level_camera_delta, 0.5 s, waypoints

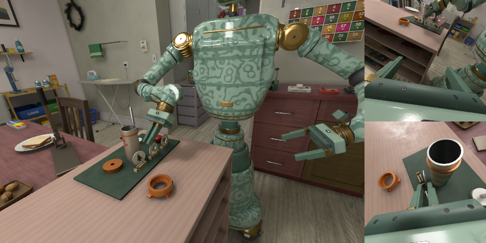R -146 296 554, -47 70 -53, -74 0 67, 13. L 353 314 495, -92 35 19, 19 -5 98, 110. Base. Camera 379, -2 38 93, 100 6 0

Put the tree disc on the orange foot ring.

R497505496500500500500 L500500500 B500500500
